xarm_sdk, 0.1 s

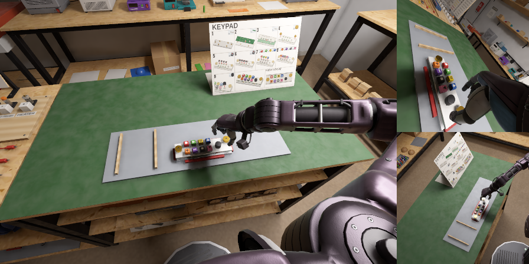R 403 -244 86, 4 2 -100, 92 38 4, 31, tips 13 10 104, 13 71 105, 5 36 62, -8 34 55, -18 33 50. Base. Head -24 52. Camera 120 -33 554, 57 -25 -78, -40 -92 0
arm.set_servo_cartesian([403.5, -243.7, 86.3, 177.6, 0.0, 112.6])
arm.set_gripper_position(328)
arm.move_thumb(12.5, 9.9, 104.5)
arm.move_index(12.5, 70.7, 105.0)
arm.move_middle(5.4, 36.4, 62.4)
arm.move_ring(-8.1, 34.0, 55.2)
arm.move_little(-18.2, 32.7, 50.2)
base.move(0.0, 0.0, 0.0)
head.move(-23.6, 51.6)

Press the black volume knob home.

arm.set_servo_cartesian([383.7, -279.9, 102.7, 179.0, 0.0, 101.5])
arm.set_gripper_position(317)
arm.move_thumb(13.2, 9.2, 104.8)
arm.move_index(12.6, 69.3, 105.1)
arm.move_middle(5.4, 36.2, 62.0)
arm.move_ring(-8.1, 34.1, 55.2)
arm.move_little(-18.1, 32.8, 49.6)
head.move(-23.5, 51.6)
